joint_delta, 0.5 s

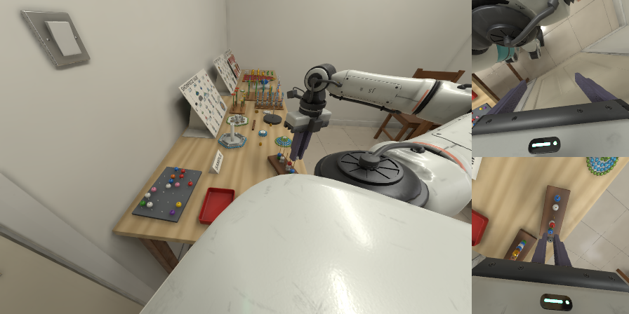R joints 79 132 -77 117 -81 91 28, 151 -572 121, 0 1 -100, -66 -76 0, 17. L joints 21 117 29 136 -35 101 -126, 195 285 290, 0 0 -100, 0 100 0, 128. Torso joints 287. Base. Head -60 39. Camera 113 -74 486, 39 -67 -64, -87 -50 0

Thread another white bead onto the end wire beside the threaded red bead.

R512499409513450427505497 L500499499501499500500500 B500500500
